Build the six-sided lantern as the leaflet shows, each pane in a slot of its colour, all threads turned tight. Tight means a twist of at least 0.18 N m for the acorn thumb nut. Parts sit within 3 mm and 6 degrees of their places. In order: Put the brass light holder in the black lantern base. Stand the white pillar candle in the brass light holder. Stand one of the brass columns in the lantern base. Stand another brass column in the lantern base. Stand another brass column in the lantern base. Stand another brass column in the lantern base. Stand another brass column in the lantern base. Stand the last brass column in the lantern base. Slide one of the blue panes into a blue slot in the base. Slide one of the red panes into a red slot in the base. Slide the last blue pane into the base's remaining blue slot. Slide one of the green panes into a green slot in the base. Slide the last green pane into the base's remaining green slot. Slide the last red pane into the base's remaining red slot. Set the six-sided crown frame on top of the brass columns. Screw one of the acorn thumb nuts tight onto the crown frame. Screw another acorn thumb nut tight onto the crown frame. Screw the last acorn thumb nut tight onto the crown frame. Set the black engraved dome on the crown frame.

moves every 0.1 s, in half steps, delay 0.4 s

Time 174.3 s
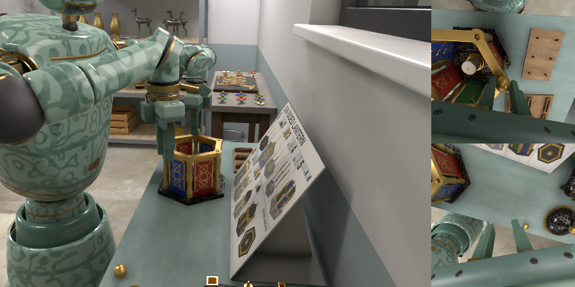C523 R475573416500600500547500412032e431530360 L487589498500600500534500594024e487541571

R498498501 L497502502500610500500
L498502501501610502500
L497502500501612502500
L497500500500604500500e495540486
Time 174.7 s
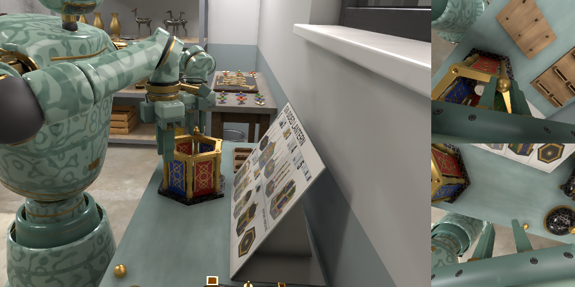C523 R475573416500600500547500412032e431530360 L487589498500600500592500538025e486549570

L497500500501566502500
L497500500501524502500
L497500500500506500500
hold
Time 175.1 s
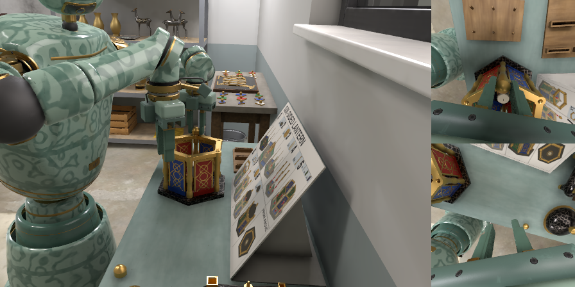C523 R475573416500600500547500412032e431530360 L487589499501600500591499459025e485556568

R497496500500498500515 L497500500500500500517
R491482487500490500500
R481472474500478500500 L497496500
R472498458500466500500 L497470500
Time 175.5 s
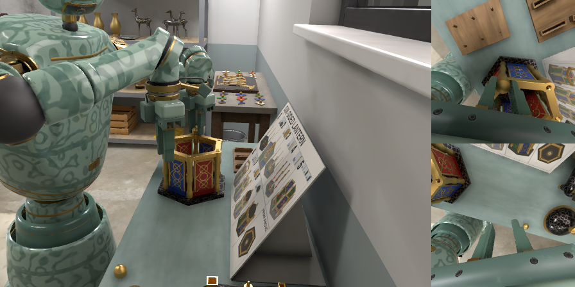C523 R475573416500600500547500412032e431530360 L487589499500600500576500435025e485559567

R466534450500454500500 L501444504500498500500
R465560449500448500500 L509430523500490500500
R467572452500446500500 L518428549498480501500
R469574454497444500500 L524444574498476501500
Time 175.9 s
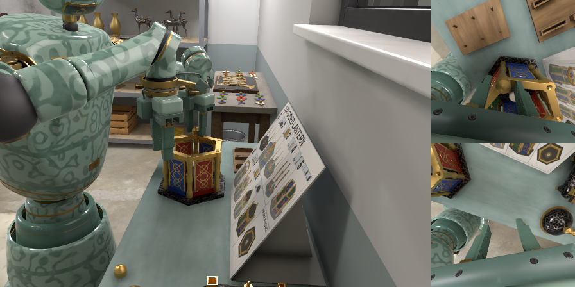C523 R473570414500600500554501416047e428529358 L487589498500600500576500435042e485559566

R469574454497444500500 L529462588500474500500
R467576452498444501500 L533470592500472500500
R467576452500444500500 L533470592500472500500
R467574452499444498500 L533470592503472500500
